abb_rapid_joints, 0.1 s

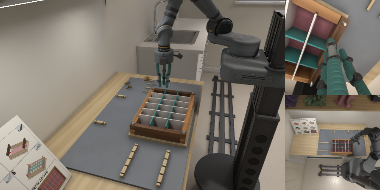R joints 35 -69 35 123 -6 25 -41, 444 89 116, -1 0 -100, 93 -36 -1, 29. Torso joints 873. Base. Camera 205 1134 671, 29 -81 -50, -95 -31 -3
MoveAbsJ [34.6,-69.4,35.1,123.3,-5.7,25.2,-41.0], vmax, fine, tool0;
g_MoveTo 29.0;
Set_torso [872.9];
Set_base [0.0,0.0,0.0];

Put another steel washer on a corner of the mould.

MoveAbsJ [39.0,-64.0,36.6,121.6,-6.7,25.4,-54.8], vmax, fine, tool0;
